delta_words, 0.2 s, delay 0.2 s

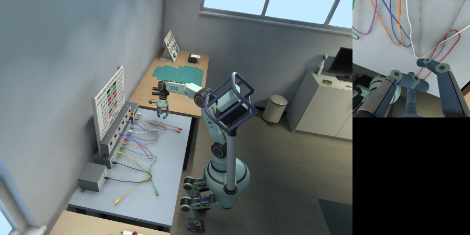R -12 1082 1393, -4 98 -22, 39 21 89, 32, tips 0 27 107, 20 11 147, -20 11 147. Base. Camera 1236, 6 61 79, 100 -10 0

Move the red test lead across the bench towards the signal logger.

R right 54 down 25 away 7 tipaway 3 cw 32 tipright 16 close 1t500500500i500500500m500500500
